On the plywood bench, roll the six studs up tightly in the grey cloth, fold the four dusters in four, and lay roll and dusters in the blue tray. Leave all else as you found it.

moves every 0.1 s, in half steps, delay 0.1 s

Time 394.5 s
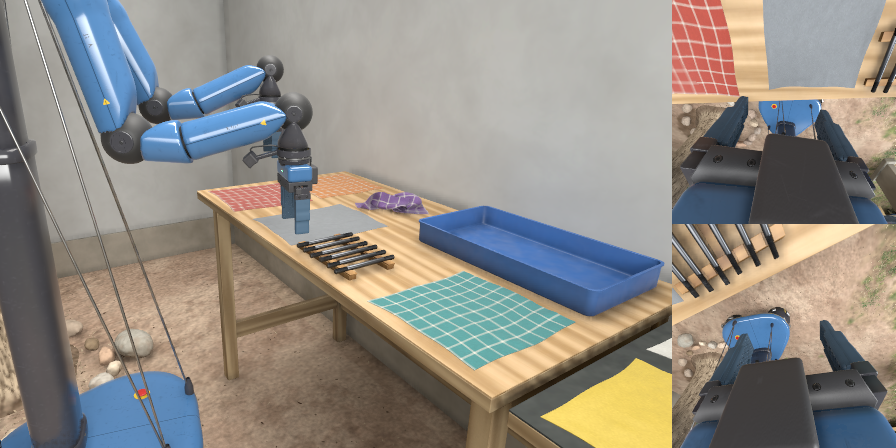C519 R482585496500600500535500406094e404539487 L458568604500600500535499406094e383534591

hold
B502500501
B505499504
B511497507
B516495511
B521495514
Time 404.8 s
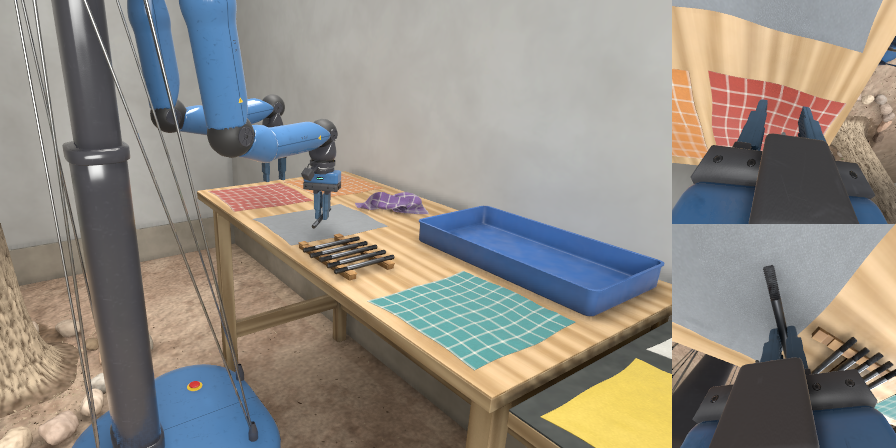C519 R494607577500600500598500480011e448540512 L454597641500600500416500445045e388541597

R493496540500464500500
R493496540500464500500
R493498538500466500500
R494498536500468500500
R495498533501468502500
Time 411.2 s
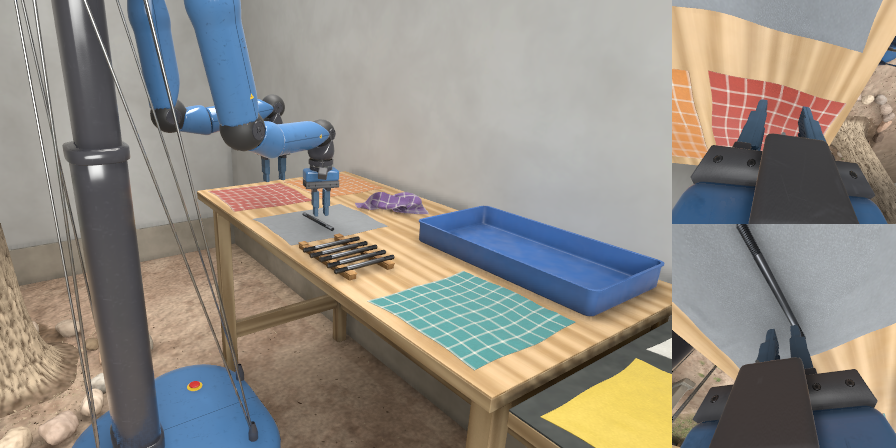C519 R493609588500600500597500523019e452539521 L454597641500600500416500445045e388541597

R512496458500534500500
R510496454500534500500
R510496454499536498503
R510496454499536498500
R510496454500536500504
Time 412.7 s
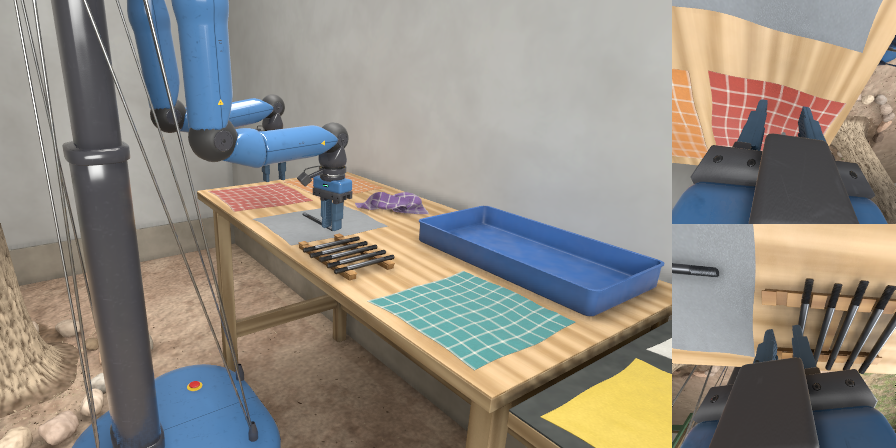C519 R502607553500600500573500432024e440541503 L454597641500600500416500445045e388541597

R503500477500520500500
R503498481500516500500
R501498487499512498500
R500502491499510498500
R499506494500508500500
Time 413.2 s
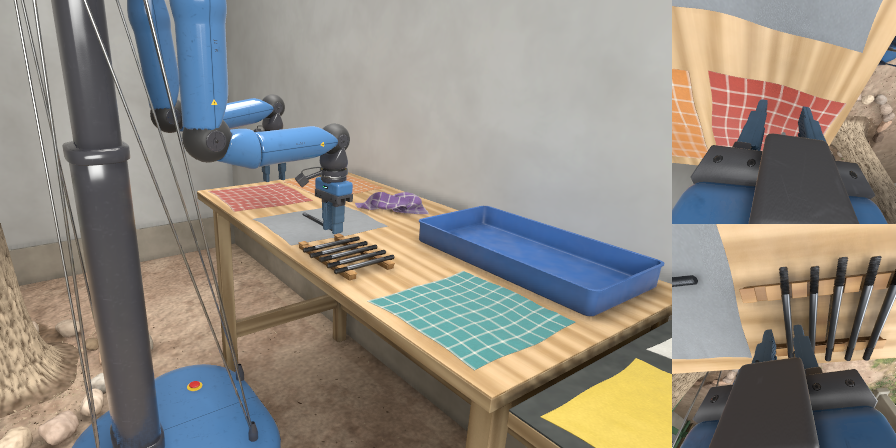C519 R502607547500600500561500421027e438541501 L454597641500600500416500445045e388541597

R499510494500508500500
R499512494500508500500
R498514495
R498514496500504500500
R498514496
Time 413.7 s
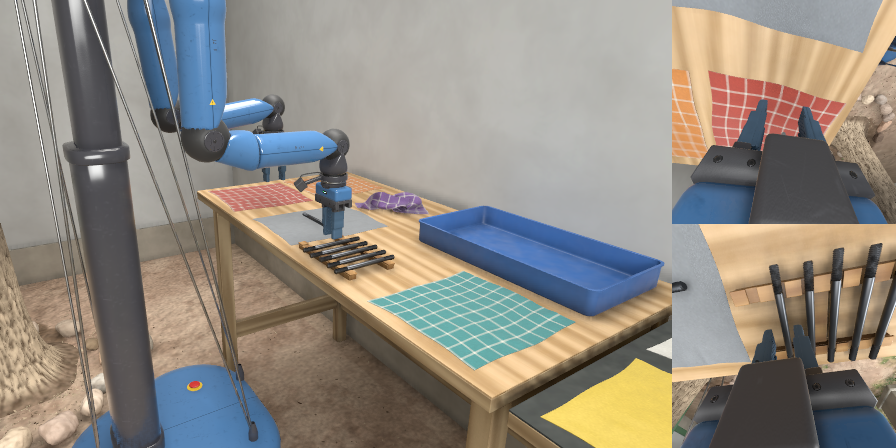C519 R502610546500600500556500417027e437541501 L454597641500600500416500445045e388541597

R499512498
R500510500
R500512500
R500512500
R500510500
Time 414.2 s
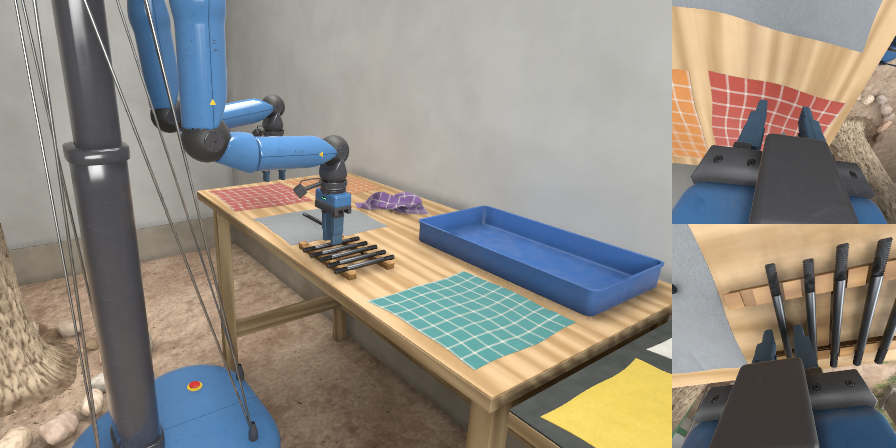C519 R502614545500600500555500417027e437541501 L454597641500600500416500445045e388541597

R500508500
R500508500
R500506500
hold
hold
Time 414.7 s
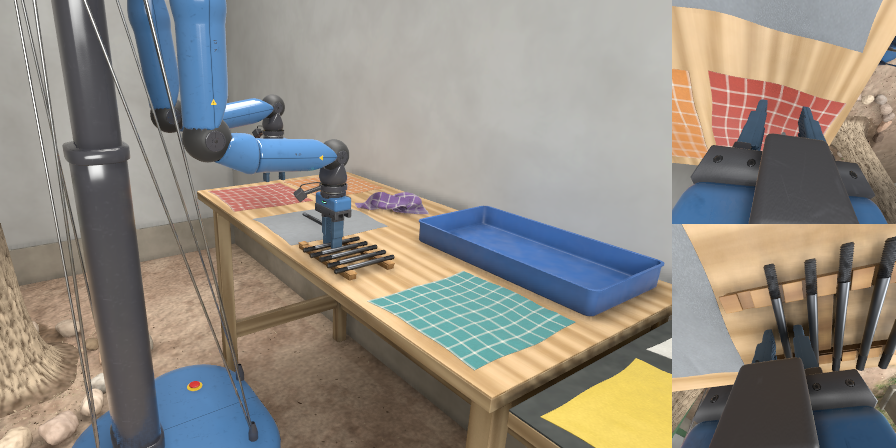C519 R502616546500600500555500417027e438541501 L454597641500600500416500445045e388541597

R500498500500500500473
hold
hold
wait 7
R500492500
R500484500
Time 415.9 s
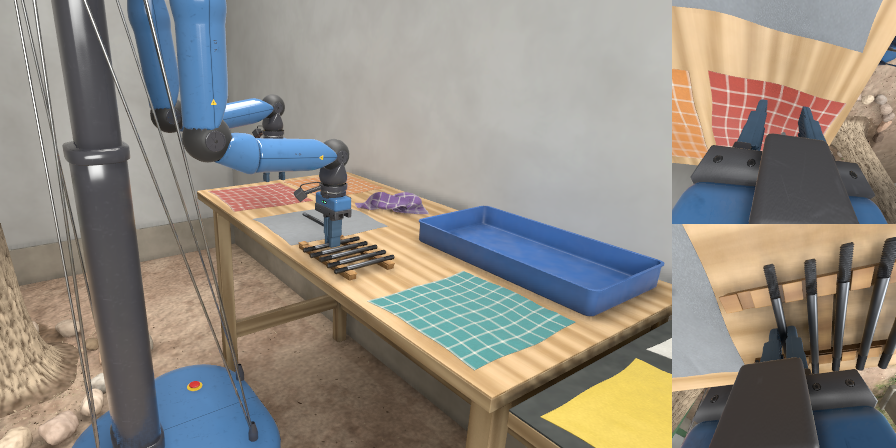C519 R502616546500600500555500417011e438541501 L454597641500600500416500445045e388541597

R500478500500498500500
R500474500
R500476500500498500500
R498484501500496500500
R499490503500494500500
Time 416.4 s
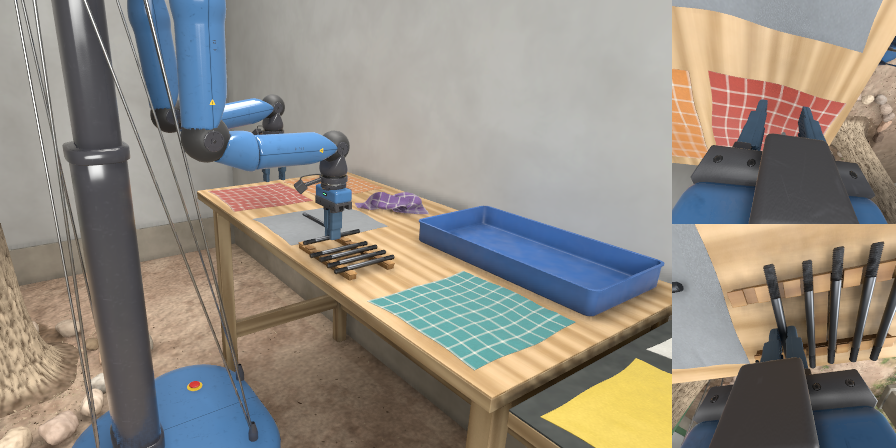C519 R502610546500600500556500417011e437541501 L454597641500600500416500445045e388541597

R498494505500492500500
R497496512500488500500
R495496518500484500500
R493496523500480500500
R490496526500476500500
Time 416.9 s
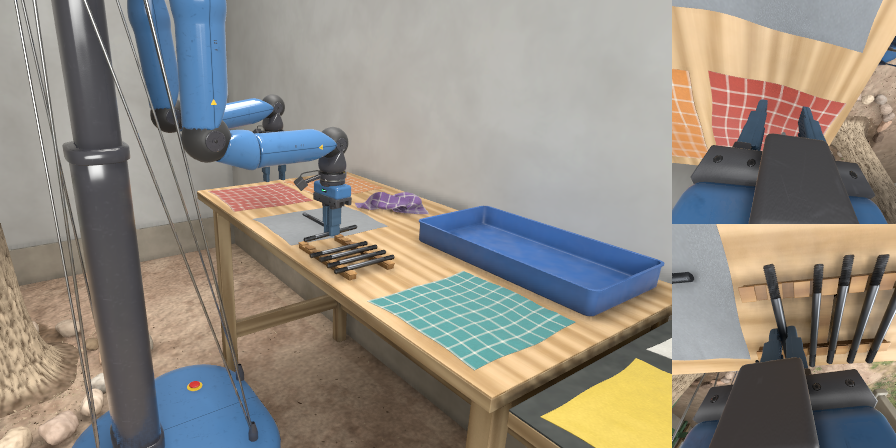C519 R501609548500600500564500423011e438541501 L454597641500600500416500445045e388541597

R489496531500474500500
R489496535501472502500
R486496539501468502500
R485496541500466500500
R486498543500466500500
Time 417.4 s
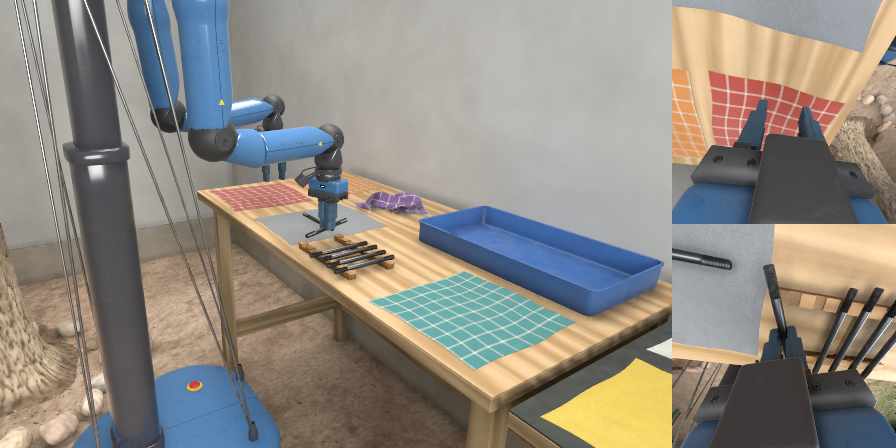C519 R498608557500600500582500443011e441541503 L454597641500600500416500445045e388541597

R485498546502464499500
R483496547502462499500
R484496548501462502500
R483498547501462502500
R485498546500462500500
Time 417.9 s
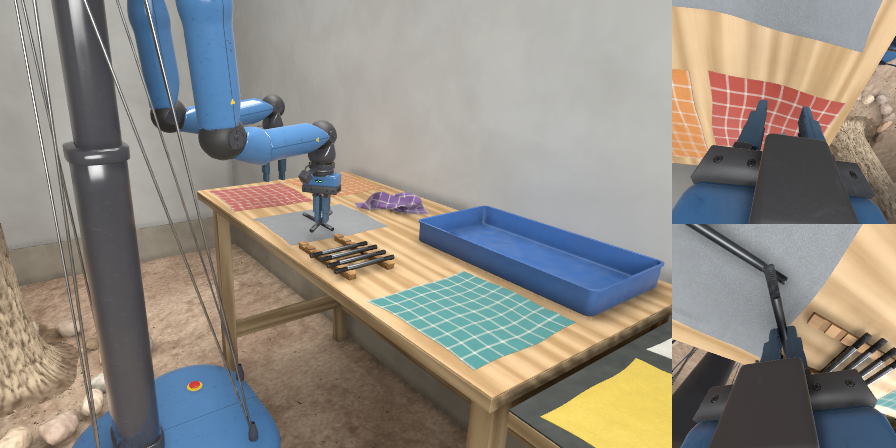C519 R494608570500600500597500475011e445541508 L454597641500600500416500445045e388541597

R485496546500462500500
R485496546500464500500
R484498544500464500500
R485498541503466501500
R488498538503468501500
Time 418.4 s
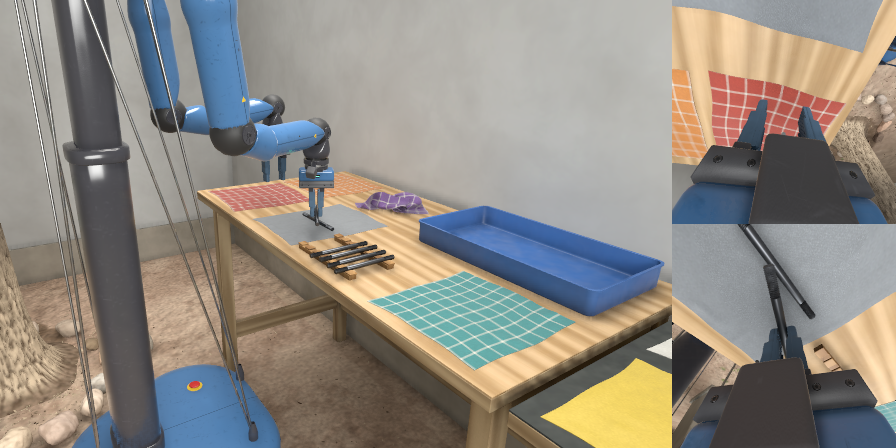C519 R490607583500600499599500511011e449540515 L454597641500600500416500445045e388541597

R489498535500470500500
R489496531500474500500
R491496528500476500500
R493498523500478500500
R495500518500482500500
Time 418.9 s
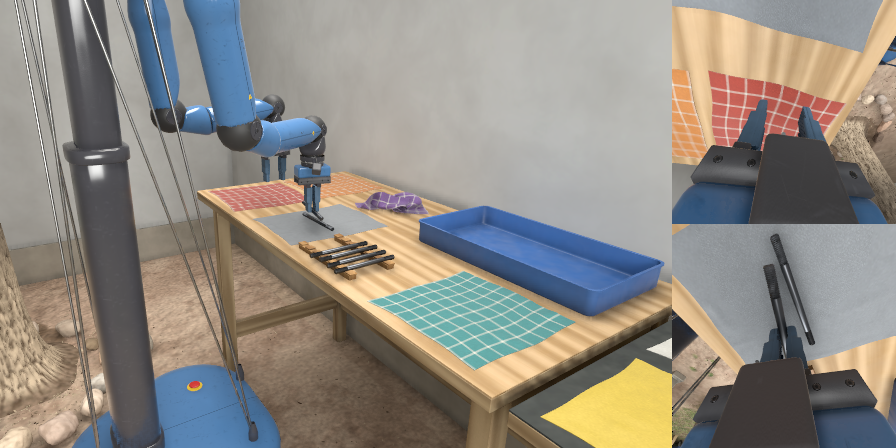C519 R487607592500600500593500538011e451539522 L454597642500600500416500445045e388541597

R495504513500486500500
R496508511502488499500
R498514510502488499500
R497518508500488500500
R498520505500492500500
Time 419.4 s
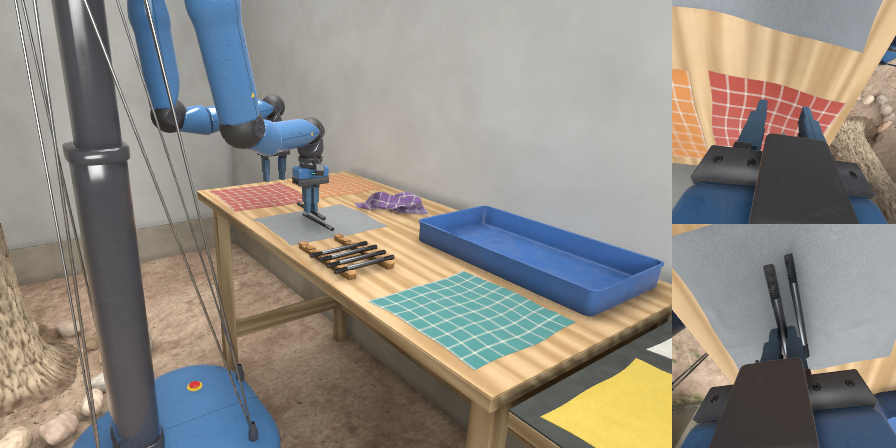C519 R486609596500600500586500551011e452538525 L454597641500600500416500445045e388541597

R499518503500496500500
R499514503
R501512502
R500512500
R499512498
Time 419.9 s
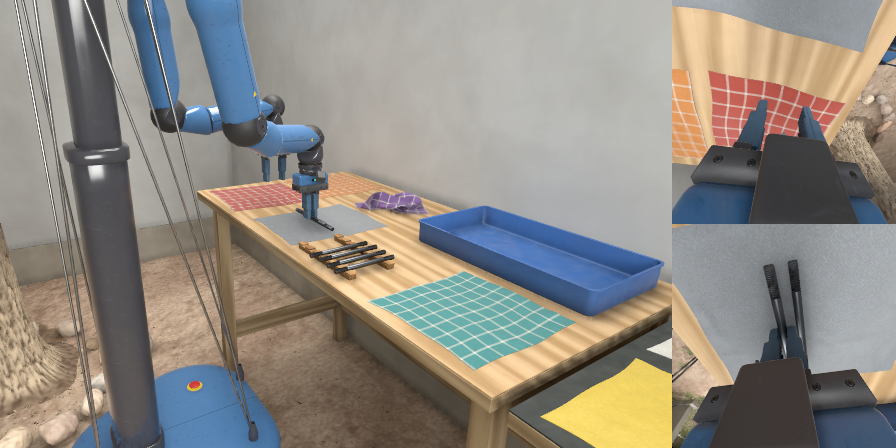C519 R485614597500600500584500554011e452537527 L454597642500600500416500445045e388541597

R500510500
R500510500
R499508498
R499506498
R500506500
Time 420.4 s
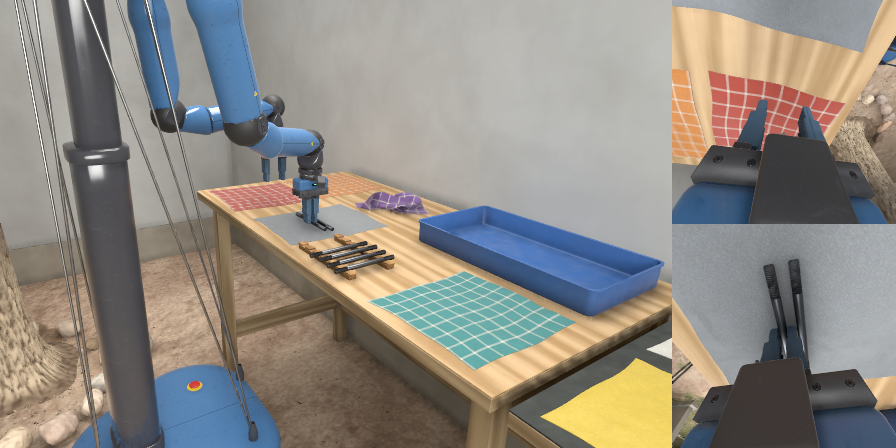C519 R485618597500600500584500554011e453537527 L454597642500600500416500445045e388541597

hold
hold
R497500499
hold
hold
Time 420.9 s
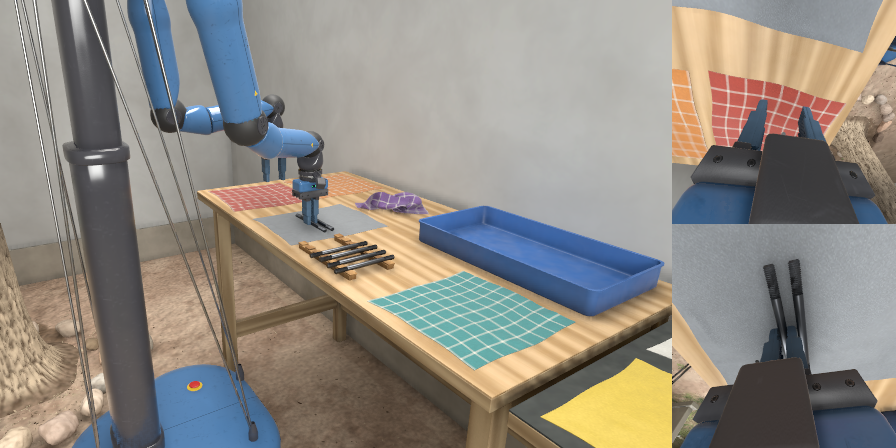C519 R485618597500600500584500554011e453537528 L454597642500600500416500445045e388541597

R500500500
hold
R500500500500498500510
R500500500500498500503
R500500500500500500504
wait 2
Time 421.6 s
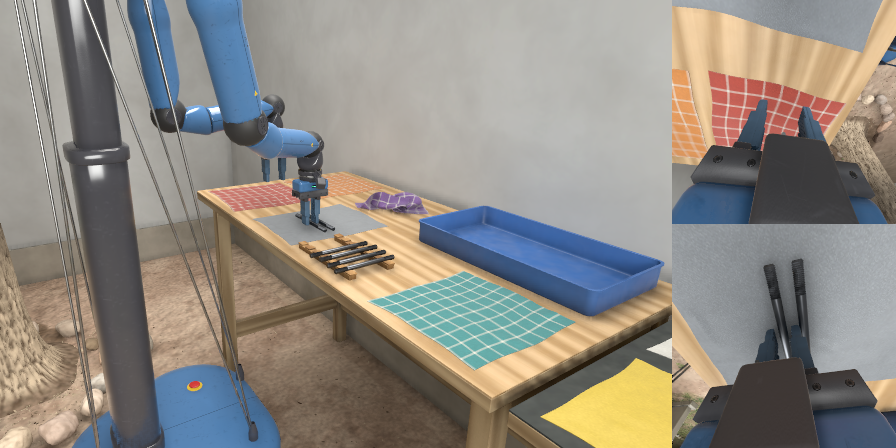C519 R485619597500600500584500555021e453537528 L454597641500600500416500445045e388541597

R500498500
R500492500
R499486498
R499482498
R500480500
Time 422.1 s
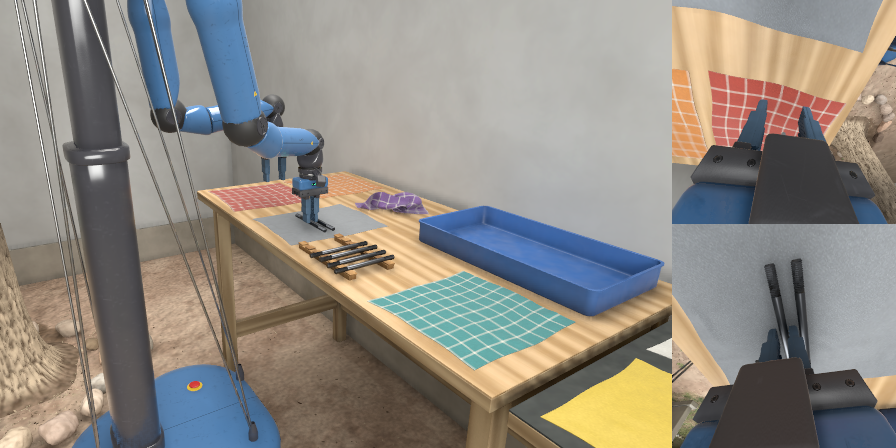C519 R485616597500600500584500555015e453537527 L454597642500600500416500445045e388541597

R500480500
R500482500
R500486500
R501490497500502500500
R503494492500506500500
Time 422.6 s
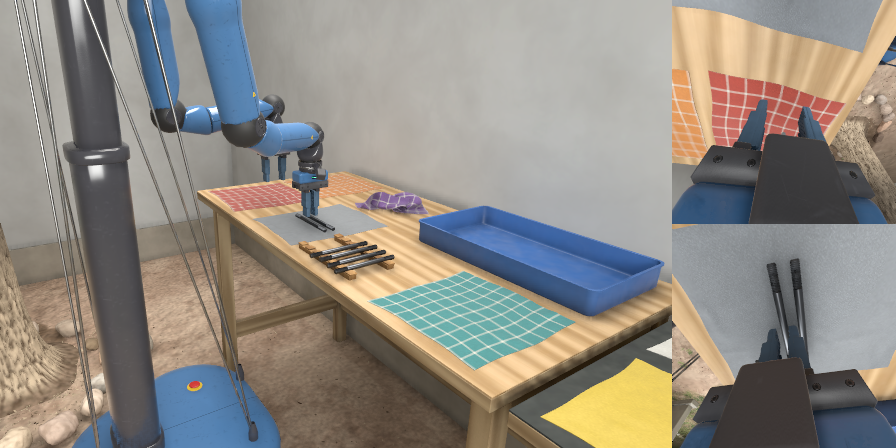C519 R485612597500600500584500555015e452538526 L454597641500600500416500445045e388541597

R505494487500510500500
R508494479500514500500
R510494474500518500500
R511494471500520500503
R512494468500524500500
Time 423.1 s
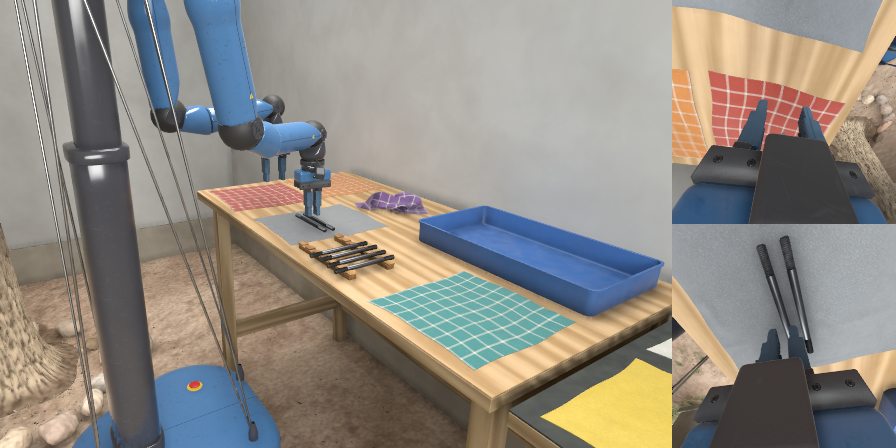C519 R487610592500600500590500543015e451539522 L454597641500600500416500445045e388541597

R514496463500526500500
R515496460500528500500
R518496457500532500503
R519494454500534500500
R518496451498534501500
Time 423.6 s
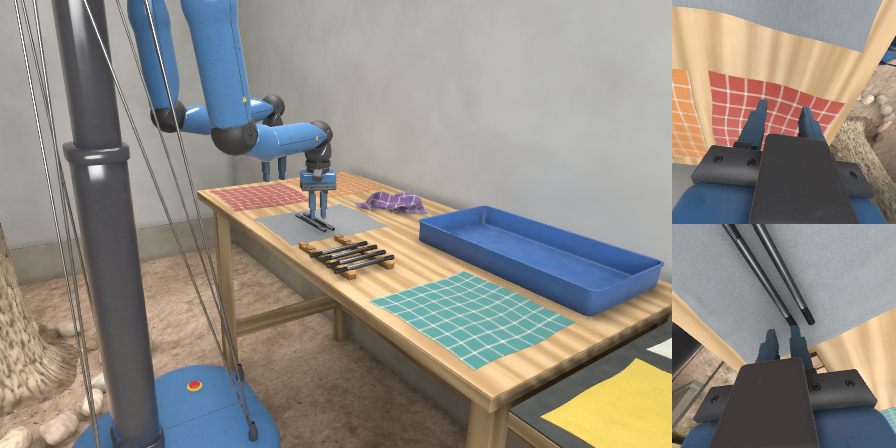C519 R492609581500600501599500517019e449540515 L454597642500600500416500445045e388541597

R518496451498534501500
R520496450499536498503
R519496448499538498500
R519496448500538500500
R520498450500536500500
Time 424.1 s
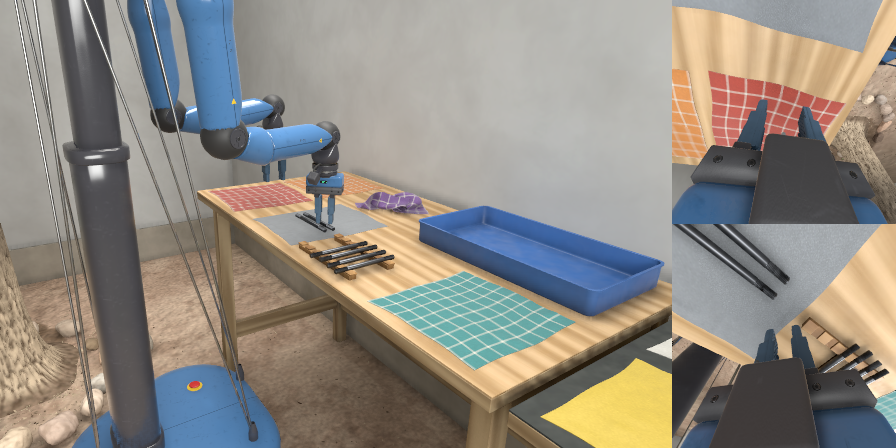C519 R497608567500600500598500482022e445541508 L454597641500600500416500445045e388541597

R520498450500536500500
R520498450498536501500
R519496453497534499503
R515498454499534498500
R514498457500532500500
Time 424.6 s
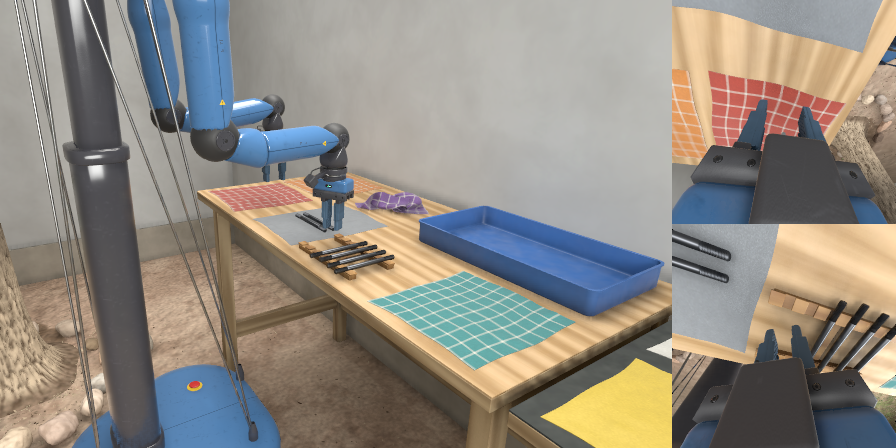C519 R502607553500600500587500450022e441541503 L454597641500600500416500445045e388541597

R515498459500530500500
R513498464497528499504
R512498467497526499500
R509498472500522500500
R507500477500520500500
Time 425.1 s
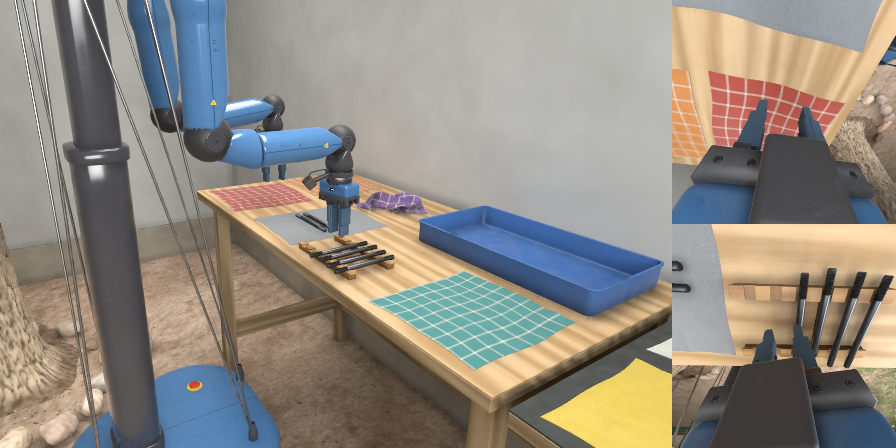C519 R506607543500600500570500429026e438541502 L454597641500600500416500445045e388541597

R505500481500516500500
R503500486500512500500
R500502491500510500500
R499504492500508500500
R499508492500508500500
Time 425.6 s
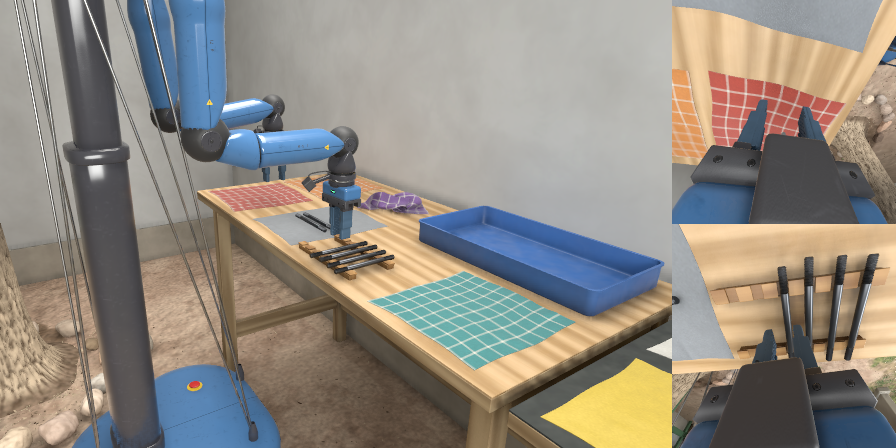C519 R507607539500600500560501420026e437541501 L454597641500600500416500445045e388541597

R499512494500506500500
R500514496500506500500
R498514496
R499514498499502498500
R499512498
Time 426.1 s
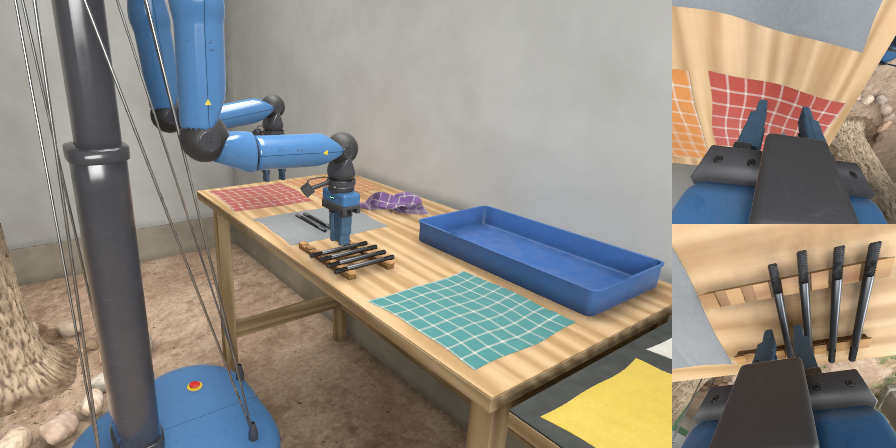C519 R507611537500600500556501417026e436541501 L454597641500600500416500445045e388541597

R500512500
R500512500
R500512500
R500510500
R500508500
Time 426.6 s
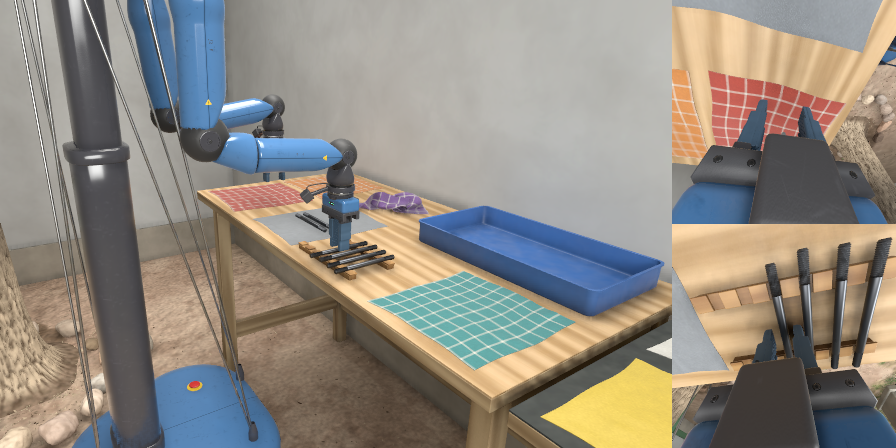C519 R507614537500600500555500417026e437541501 L454597641500600500416500445045e388541597

R500508500
hold
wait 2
R500500500500500500474
hold
hold
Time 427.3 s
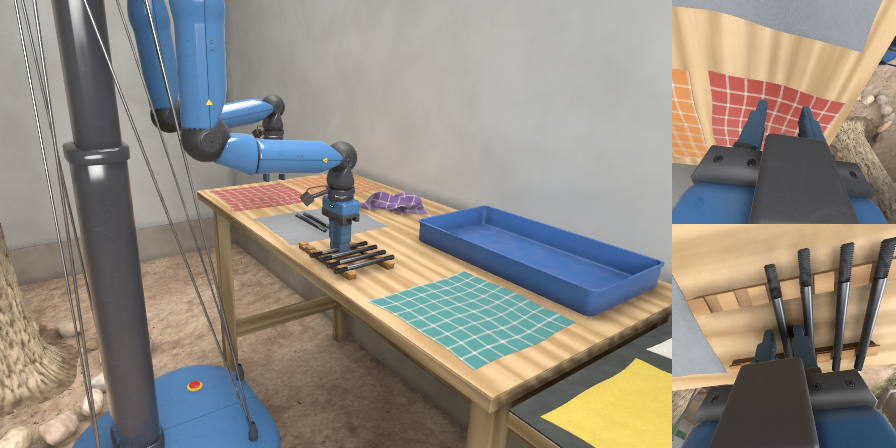C519 R507616537500600500555500417026e437541501 L454597641500600500416500445045e388541597

hold
hold
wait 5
R500492500
R500484500
R498478501
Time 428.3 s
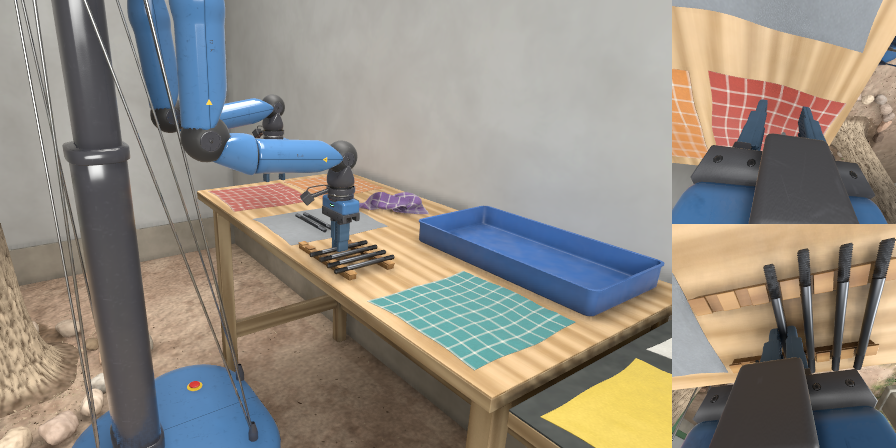C519 R507614537500600500555500417011e437541501 L454597641500600500416500445045e388541597

R498474501500498500500
R500476500500496500500
R500482500
R499490503500494500500
R497494508500492500500
